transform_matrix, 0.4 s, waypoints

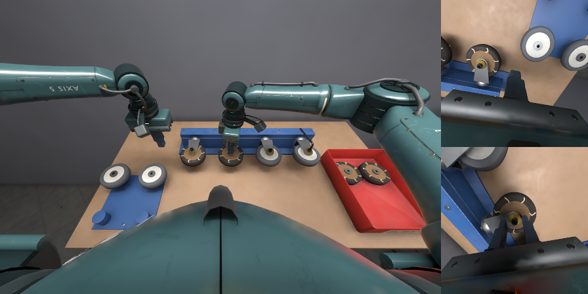R 460 -40 128, 0 0 -100, -98 18 0, 31. L 433 198 182, 1 -1 -100, -1 100 -1, 0. Base. Head 0 50. Camera 106 0 549, 64 0 -77, 0 -100 0
right matrix: -0.175 -0.985 0.000 0.460 -0.985 0.175 -0.005 -0.040 0.004 -0.001 -1.000 0.128; gripper: 0.031
left matrix: -1.000 -0.008 0.008 0.433 -0.008 1.000 -0.010 0.198 -0.008 -0.010 -1.000 0.182; gripper: 0.000
base: 0.000 0.000 0.000
head: 0.001 0.871

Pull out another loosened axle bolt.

right matrix: -0.175 -0.985 0.000 0.460 -0.985 0.175 -0.004 -0.040 0.004 -0.001 -1.000 0.123
left matrix: -1.000 -0.008 0.008 0.433 -0.009 1.000 -0.010 0.198 -0.008 -0.010 -1.000 0.181
head: 0.003 0.871
